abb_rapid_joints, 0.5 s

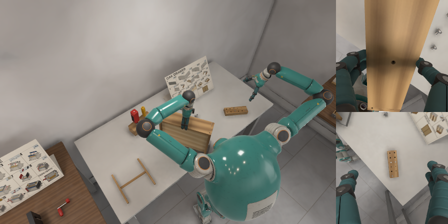R joints 149 107 -113 117 -65 78 -125, 421 -330 338, 28 23 -93, 92 -34 19, 126, tips 0 -75 145, 12 74 147, -12 74 146. L joints 121 69 -80 119 -67 89 39, 388 141 280, 0 1 -100, 80 -61 0, 88, tips 0 53 146, 12 -51 147, -12 -53 147. Torso joints 451. Base. Camera -283 526 1403, 56 -22 -80, -38 -92 -2
T_ROB_R: MoveAbsJ [149.3,107.2,-113.2,116.9,-65.2,77.9,-125.3], vmax, fine, tool0;
T_ROB_R: g_MoveTo 126.1;
T_ROB_R: Set_thumb [0.0,-75.2,145.3];
T_ROB_R: Set_index [11.5,74.1,146.6];
T_ROB_R: Set_middle [-11.5,74.2,146.4];
T_ROB_L: MoveAbsJ [120.5,68.6,-79.8,118.8,-66.5,88.6,38.6], vmax, fine, tool0;
T_ROB_L: g_MoveTo 88.0;
T_ROB_L: Set_thumb [0.0,52.9,145.6];
T_ROB_L: Set_index [11.5,-51.3,146.7];
T_ROB_L: Set_middle [-11.5,-53.1,146.7];
Set_torso [450.9];
Set_base [0.0,0.0,0.0];

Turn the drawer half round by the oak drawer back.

T_ROB_R: MoveAbsJ [149.1,107.2,-113.4,116.8,-65.3,77.6,-125.4], vmax, fine, tool0;
T_ROB_R: g_MoveTo 125.8;
T_ROB_R: Set_thumb [0.0,-74.4,145.5];
T_ROB_R: Set_index [11.5,74.2,146.1];
T_ROB_R: Set_middle [-11.5,73.9,146.4];
T_ROB_L: MoveAbsJ [123.2,67.0,-83.7,117.2,-65.7,86.6,69.6], vmax, fine, tool0;
T_ROB_L: g_MoveTo 72.8;
T_ROB_L: Set_thumb [0.0,0.9,132.0];
T_ROB_L: Set_index [11.5,-9.5,139.7];
T_ROB_L: Set_middle [-11.5,-9.4,139.8];
Set_torso [451.9];
